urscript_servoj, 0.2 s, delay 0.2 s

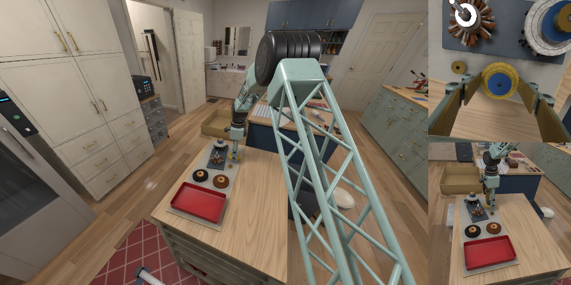R joints -26 51 82 0 47 -75, 841 397 43, -1 0 -100, 98 18 -1, 87. Torso joints 154. Camera 62 243 719, 75 30 -59, 37 -93 0
servoj([-0.4532, 0.8939, 1.4379, 0.0079, 0.8208, -1.3010])
rq_move(129)
set_torso([0.154])

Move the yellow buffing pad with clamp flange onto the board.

servoj([-0.4549, 0.9004, 1.4517, 0.0030, 0.7866, -1.2966])
rq_move(110)
